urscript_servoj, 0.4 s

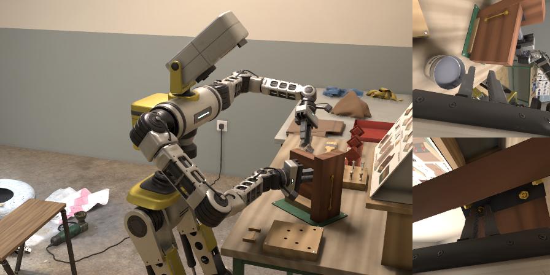R joints 53 12 -91 98 -37 -39 8, 452 178 969, 66 75 -4, -11 5 -99, 12. L joints 98 102 -104 97 138 -78 -24, 336 406 1007, 21 -74 -64, -29 -67 68, 24. Torso joints 427. Base. Camera 880 -1400 1667, -45 83 -33, 88 47 0
servoj([0.9256, 0.2072, -1.5812, 1.7145, -0.6455, -0.6798, 0.1433]) # right
rq_move(227) # right
servoj([1.7139, 1.7788, -1.8131, 1.6952, 2.4116, -1.3569, -0.4250]) # left
rq_move(199) # left
set_torso([0.427])
set_base([0.000, 0.000, 0.0000])

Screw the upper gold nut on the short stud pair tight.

servoj([0.9111, 0.2098, -1.5558, 1.7270, -0.5976, -0.6711, 0.1530]) # right
rq_move(192) # right
set_base([0.000, 0.000, -0.0001])
